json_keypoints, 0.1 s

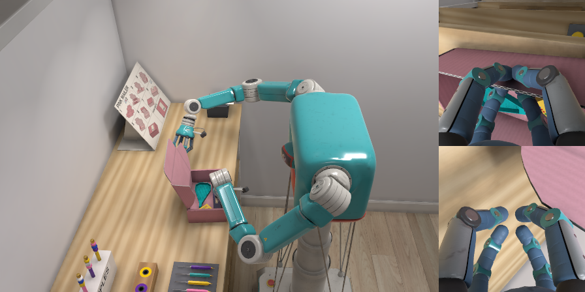R 591 -237 962, 25 62 -74, 86 22 47, 16, tips 0 -15 123, 14 0 123, 0 15 123, -15 0 123. L 381 -26 912, -2 -45 -89, -66 68 -33, 3, tips 0 8 123, 6 0 122, 0 -9 123, -6 0 122. Base. Camera 268 1186 2196, 8 -76 -64, -100 -6 -5
{"right": {"points": [561.0, -312.1, 1051.1, 575.1, -241.4, 953.4, 606.2, -233.4, 970.5], "thumb": [0.0, -14.6, 123.2], "index": [14.2, 0.0, 123.4], "middle": [0.0, 15.2, 123.0], "ring": [-14.6, 0.0, 122.9]}, "left": {"points": [384.2, 28.4, 1018.6, 373.7, -17.8, 907.8, 389.0, -33.7, 915.4], "thumb": [0.0, 7.9, 122.5], "index": [6.4, 0.0, 122.3], "middle": [0.0, -8.8, 122.8], "ring": [-6.4, 0.0, 122.3]}, "base": [0.0, 0.0, 0.000]}

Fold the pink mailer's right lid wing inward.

{"right": {"points": [560.9, -311.6, 1050.7, 575.1, -241.1, 952.9, 606.3, -233.1, 970.0], "thumb": [0.0, -14.4, 123.4], "index": [15.8, 0.0, 123.9], "middle": [0.0, 15.1, 123.0], "ring": [-15.2, 0.0, 123.3]}, "left": {"points": [384.5, 27.4, 1011.8, 374.4, -19.9, 901.5, 387.5, -33.6, 908.0], "thumb": [0.0, -20.1, 99.5], "index": [-29.5, 0.0, 85.2], "middle": [0.0, 28.9, 85.1], "ring": [30.1, 0.0, 85.4]}, "base": [0.2, 0.0, -0.001]}
